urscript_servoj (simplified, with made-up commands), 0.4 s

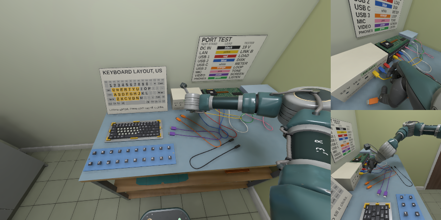R joints 96 45 -115 104 -136 78 -32, 625 -209 84, 41 18 -89, 39 -92 0, 14, tips 17 26 107, 18 67 108, 6 43 74, -10 40 66, -22 39 60. Torso joints 668. Base. Head -4 45. Camera 135 -9 572, 70 -5 -71, -7 -100 0
servoj([1.6760, 0.7850, -1.9999, 1.8133, -2.3814, 1.3680, -0.5639])
rq_move(218)
set_thumb([0.017, 0.026, 0.107])
set_index([0.018, 0.067, 0.108])
set_middle([0.006, 0.043, 0.074])
set_ring([-0.010, 0.040, 0.066])
set_little([-0.022, 0.039, 0.060])
set_torso([0.668])
set_base([0.000, 0.000, 0.0000])
set_head([-0.0705, 0.7860])

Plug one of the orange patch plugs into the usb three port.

servoj([1.7114, 0.9579, -2.0585, 1.9117, -2.4594, 0.9435, -1.0166])
set_little([-0.021, 0.040, 0.060])
set_base([0.000, 0.000, -0.0001])
